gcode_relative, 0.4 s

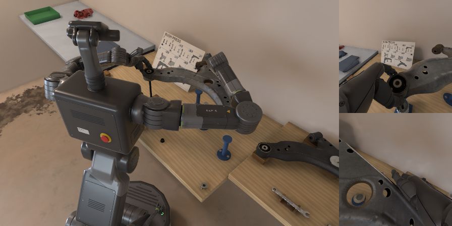R 431 -409 1054, -11 11 -99, 73 -67 -16, 0, tips 65 95 80, 23 80 105, 4 84 111, -14 78 106, -32 69 91. L 429 6 1087, 18 -45 -87, -97 -25 -7, 63, tips 14 -10 125, 23 -89 128, 5 -87 125, -10 -43 56, -22 -41 51. Base. Camera -579 -514 1833, 68 27 -68, 36 -93 -1

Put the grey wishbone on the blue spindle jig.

T1 G91 G1 X0.2 Y-0.2 Z-7.8 A-0.1 B-0.1 C-0.1 S0.0
T1 M100 (index) -0.4 1.0 0.8
T1 M100 (ring) 1.1 0.5 -0.7
T2 G91 G1 X0.2 Y-0.4 Z-8.1 A0.0 B0.0 C0.0 S48.5
